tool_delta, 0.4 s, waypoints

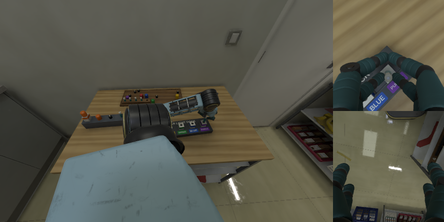R 395 345 -157, 0 100 0, -27 0 96, 112, tips 19 -66 131, 19 66 131, -19 66 131, -19 -66 131. L 244 500 435, 29 88 39, 80 0 -59, 0, tips 19 6 130, 19 -7 130, -19 -13 131, -19 13 131. Base. Head 74 47. Camera 618, 0 73 68, 100 0 0

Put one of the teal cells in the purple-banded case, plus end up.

R500500500 L495499507500500500500t500498499i500503499m500505498r500495498 B500500500 E499500
